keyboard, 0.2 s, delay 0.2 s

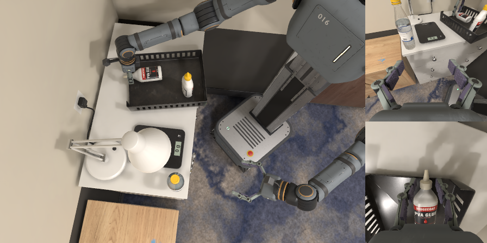R -236 1095 561, -10 99 -1, -13 0 99, 47. L 199 985 99, -82 47 33, 37 0 93, 102. Camera 2077, 0 95 30, 100 0 0

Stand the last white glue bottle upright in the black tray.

-
